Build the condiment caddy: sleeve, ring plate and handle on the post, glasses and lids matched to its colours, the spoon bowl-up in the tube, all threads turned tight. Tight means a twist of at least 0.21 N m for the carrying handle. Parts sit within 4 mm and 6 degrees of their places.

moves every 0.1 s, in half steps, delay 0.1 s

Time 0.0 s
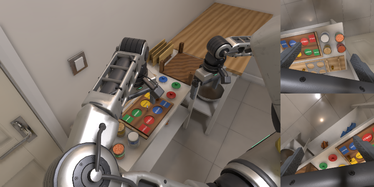C546 R559639380500600500413500451110e628594394 L490616340500600500413500451110e473565270

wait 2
L496498498500498500500
L489498493501496502500
L481496487501494502500
L476494483503492500500e500500474
L470494478504490502500e502498468
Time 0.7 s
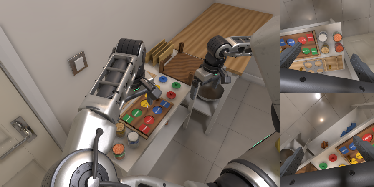C546 R559639380500600500413500451110e628594394 L487615338499600501415500448110e473566268

L466494474504488502500e501502463
L461494467503486500500e499506457
L460496463503486500500e499510454
L459498459504484499500e498514450
L458500454506482498500e497520446
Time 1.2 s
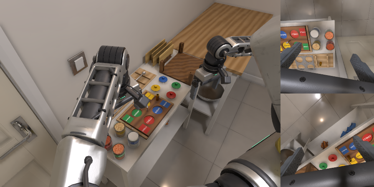C546 R559639380500600500413500451110e628594394 L477614329498600504422501438110e473567257

L458504452506482498500e497524443
L461510452506484495500e499532444
L468516454507486492500e497538446
L472522456507486489500e495544450
L477528459507488489500e495550453
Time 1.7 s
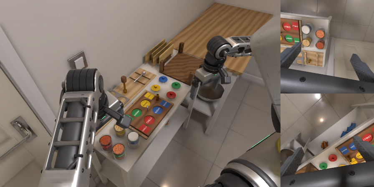C546 R559639380500600500413500451110e629594394 L467616317503599511432510427110e472575242

L487534464507492487500e494556458
L495538475507494487500e492560468
L503542485507498484500e490564478
L511544494507502484500e487568487
L519542505506506485500e484568500
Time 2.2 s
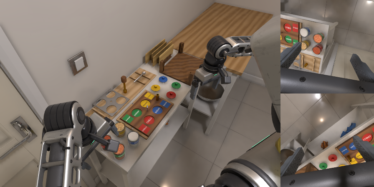C546 R559639380500600500413500451110e629594394 L465626310516597519439525425110e470591231

L528542516506510485500e482568512
L534540524507516487500e481562521
L542534530507520489500e484560528
L549530535505522491500e478558543
L551524541503524495500e479546550
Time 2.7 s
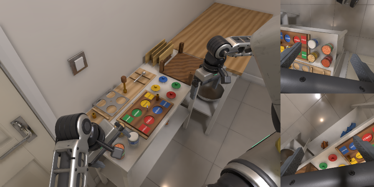C546 R558638380500600500413500451110e628594394 L474637315530593522433537435110e466609235

L554516544503528497500e480530555
L558512543503530500500e482522564
L558508540503530503500e484516567
L556504537501530507500e486504565
L554502531500528510500e490494567
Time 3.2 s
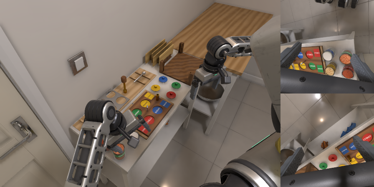C546 R559639380500600500413500451110e628594394 L489640327535592515419538456110e460618251

L551500528500528513500e492486563
L546498525501528514500e496480562
L540498521500526516500e498476558
L535498515498524517500e500474554
L530498512499522518500e502470550
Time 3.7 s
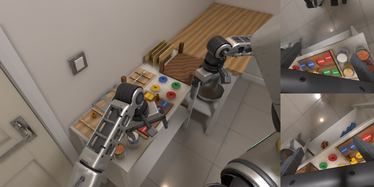C546 R558639380500600500413500451110e628594394 L502640334525597506406526479110e458614268

Re500500500 L524496511499520518500e504468543
L519496508498516517500e507468541
L515498506498514517500e508470535
L512500506499512514500e508472529
L510498502499510514500e506472521
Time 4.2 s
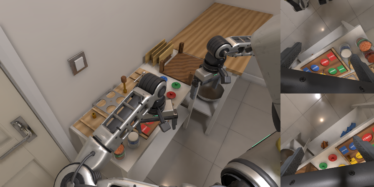C546 R558639380500600500413500451110e628594395 L507640336509600501401509495110e460606280

L507498502499508511500e507476518
L504498502499506508500
L501498502499504506500
hold
hold
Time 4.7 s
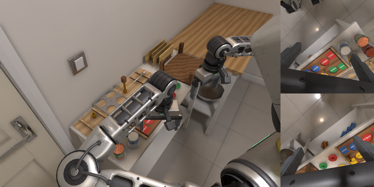C546 R558639380500600500413500451110e628594394 L509639337500600500400500501110e461601285

hold
B502500504
B508500515
L500502500 B516500531
L497502500 B524501546
R496502501 B530502558
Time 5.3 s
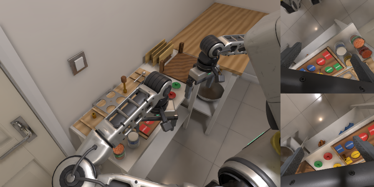C546 R550639382500600500416500446110e622594399 L503639335500600500400500494110e460601282

B535502565
R497500500 B536502569
B536502569
B533502564
B529502555
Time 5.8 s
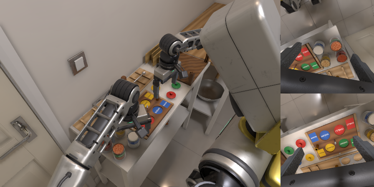C546 R515639385500600500432500427110e582594419 L482639328500600500405501470110e453601266

B522501543
B514501529
B506500513
R506498501 L503500500
hold
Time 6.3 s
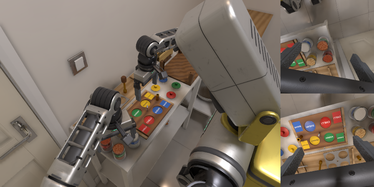C546 R499639383500600500441500419110e557594425 L472639322501600500409501459110e451601255

R501500502
hold
hold
hold
hold
R500508500e500508500 L500508500e500508500
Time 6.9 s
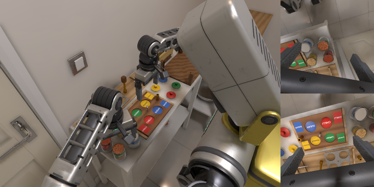C546 R500639383500600500441500419110e558594425 L473639323500600500409500459110e451601256

R500524500e500524500 L500524500e500524500
R500540500e500540500 L500540500e500540500
R500550500e500548500 L500550500e500548500
R500552500e501548502 L500552500e499548498
R500548500e501544502 L500548500e499544498
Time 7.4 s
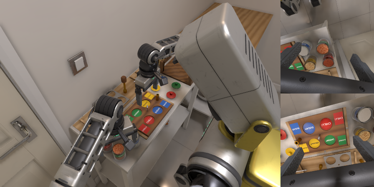C546 R500648383500600500441500419110e558602425 L473649323500600500409500459110e451609256

R500538500e500538500 L500538500e500538500
R500524500e500532497 L500524500e501532502
R500508500
L500500500
hold
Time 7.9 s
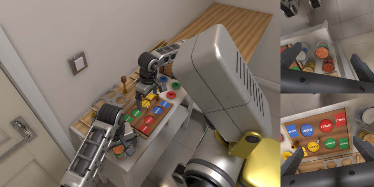C546 R500655383500600500441500419110e558611425 L473656323500600500409501459110e451618256

hold
hold
R497504518501506502462 L490506516503504500460
R493506539504514502500 L478514536506508501460
R486508565505522503500 L464522557508512501460
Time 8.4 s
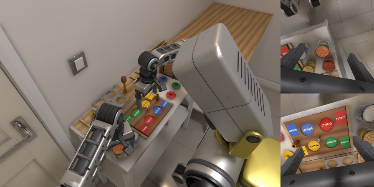C546 R499655386499600501439500421093e558611426 L471657325500600502408501461081e451618256

R481510588507530505500 L454526573510516502474
R480510599507534505500 L449530583513518503500
R479512602509536505500 L447532587514518504500
R479512602509536505500 L446532585514520504500e498514545
R479512604509536505500 L446530585514520501500
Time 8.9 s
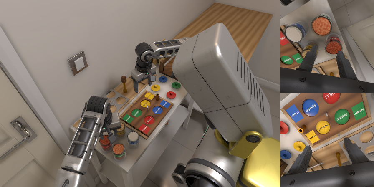C546 R494658410496600508418502443072e563613428 L458664346499599512403502475044e449623268

R479510604509536505500 L444530587514518501500
R479512602509536505500 L447530587514518504500
R480510599509534505500 L447530587514520504500
R482510592509532505500 L447530587514520504500
R485508571507526505500 L446530585515518503500
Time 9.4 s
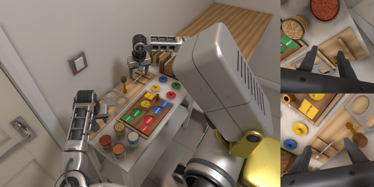C546 R489661438496598517404501473072e563615428 L443673369501597523400503494044e450628283

R489504547505516503500 L447528584515518503500
R495500522504508502500 L454524576513516503500
R498500507 L462522564511514504500
R500500500500500500500 L476524540
L488524517504502502500
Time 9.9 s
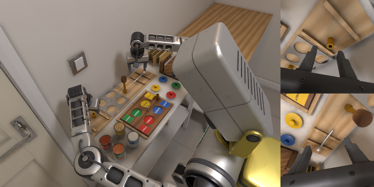C546 R487662447496598521401500484072e560615427 L431680388503594533400500509044e457632302

L495514507
hold
L500500500
hold
L500502500
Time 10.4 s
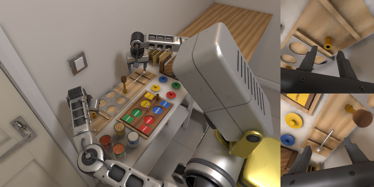C546 R487662447497598520401500483072e560615427 L430683389503594534400500509044e458634305

L501512502500502500500
L501524502
L498530501e503508503
L498528501e503508503
L500516500e500504503
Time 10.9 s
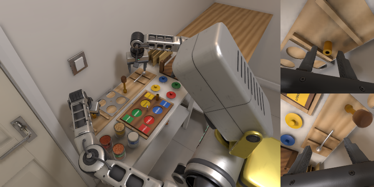C546 R487662447497598520401500483072e560615427 L430688389503594534400500510044e459635305

L500508500
hold
hold
L500500500500500500460
L500500500500500500460
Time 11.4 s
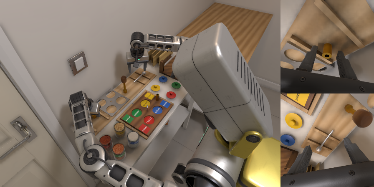C546 R487662447497598520401500483072e560615427 L430689389503594534400500510044e459636305

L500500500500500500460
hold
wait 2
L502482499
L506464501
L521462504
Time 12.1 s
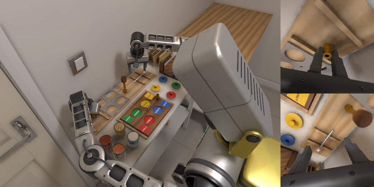C546 R487662447497598520401500483072e560615427 L430688389503594534400500510019e459636305

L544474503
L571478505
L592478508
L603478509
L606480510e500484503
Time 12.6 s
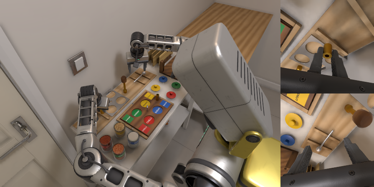C546 R487662447497598520401500483072e560615427 L445680391503594534400499510019e456633301

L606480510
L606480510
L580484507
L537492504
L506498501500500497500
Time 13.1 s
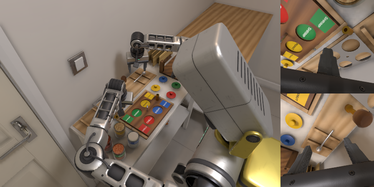C546 R487662447497598520401500483072e560615427 L471675393502594534400499510000e457630304

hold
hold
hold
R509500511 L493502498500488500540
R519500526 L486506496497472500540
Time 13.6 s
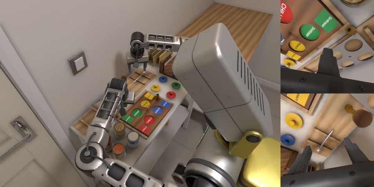C546 R487662447497598520401500483072e560615427 L472675393503594534400500510000e458630304

R531498542 L477510490496450498540
R536498551 L469512487495432497540
R531498544 L461516483493418498540
R521500529 L461516483493414498523e507490515
R513500516 L463516483493422498500
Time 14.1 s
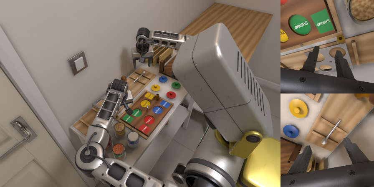C546 R494661457497598520401500483072e566616430 L465677391489595528408501460040e458630304

L470514485495434497500
L482520491496456498500
L491524495497478500500
L497516497500492500500
hold
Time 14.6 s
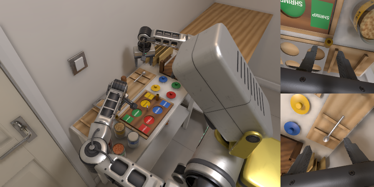C546 R496661459497598520401500483072e567616430 L459683387479597515440500420044e459630308

hold
hold
L498514501
L500526503
L501532502
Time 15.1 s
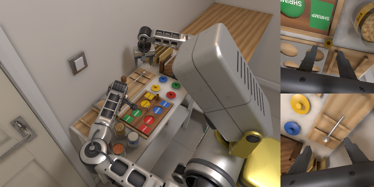C546 R496661459497598520401500483072e567616430 L459684387479597516440500420044e459631307

L500526500
L500518500
hold
L500502500
L500500500500502500460
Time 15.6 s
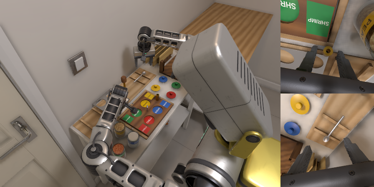C546 R496661459497598520401500483072e567616430 L459690387479597516440500420044e460634308

L500500500500502500460
L500500500500500500467
hold
hold
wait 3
L500478500
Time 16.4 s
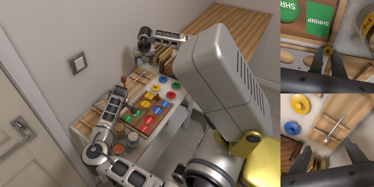C546 R496662459497598520401500483072e567616430 L459690387479597516440500420018e460634307

L503458500499498496500
L518450503497490487500
L535454505492482478500
L553464508492472468500e518482532
L566476511490466459500
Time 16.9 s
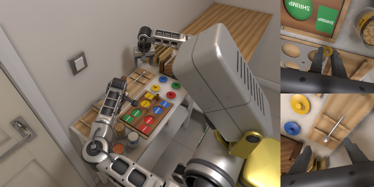C546 R496661459497598520401500483072e567616430 L462681388487598512446503416018e461631310

L571482512489464455500
L573482513488464453500
L573482513489462455500
L571480515489462455500
L571478515489464455500
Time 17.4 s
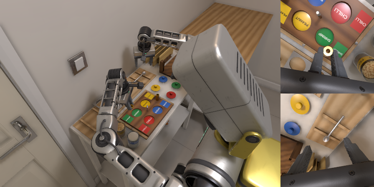C546 R496661459497598520401500483072e567616430 L481675392526597504480510402018e467632318

L569480516488464456500
L561482515490468462500
L547488513492474468500
L529502507496486480500
L514516504498494491500
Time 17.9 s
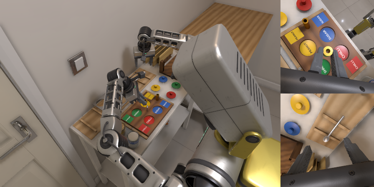C546 R496661459497598520401500483072e567616430 L498670396558581509513501401018e470638320

L504516502
L500506500
hold
hold
L499502498500500510500
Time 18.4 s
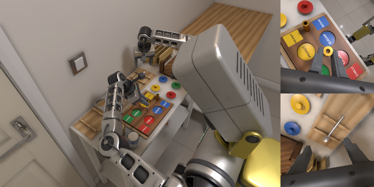C546 R496662459497598520401500483072e567616430 L500672396560579509516499401018e470641320

L497506500501500517500
L497508500500500516500
L499510498499500508500
L500514500
L500514500
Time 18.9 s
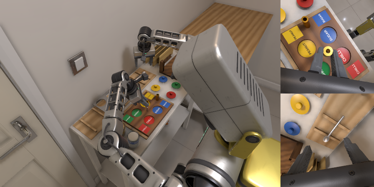C546 R496661459497598520401500483072e567616430 L500674396552585509516501401018e470639320

L500516500498500501500
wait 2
L500508500
L500502500
L500494500
L500488500
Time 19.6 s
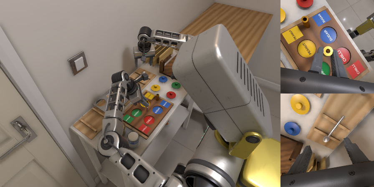C546 R496662459497598520401500483072e567617430 L500674396552585509516501401018e470640320

hold
L500496500
hold
hold
L500506500e499496498
L500514500
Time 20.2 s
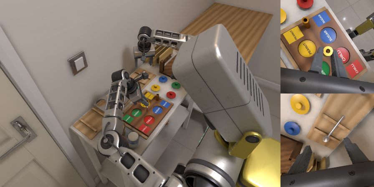C546 R496661459497598520401500483072e567616430 L499673396552585509516501401018e470639320

L500516500501500502500
L500516500
L500514500
hold
hold
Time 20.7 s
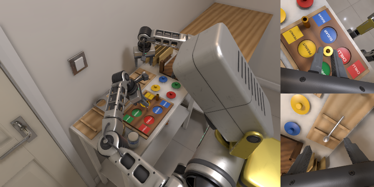C546 R496661459497598521401500483072e567616430 L500674396552585510516502401018e470639320

L500508500
L500500500
L500494500
L500488500
hold
L500496500
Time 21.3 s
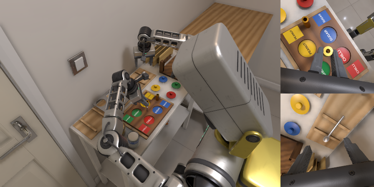C546 R496662459497598520401500483072e567616430 L500673396551585509516501401018e470638320

hold
hold
L501506502499500498500
L501512502
L500516500
L500516500
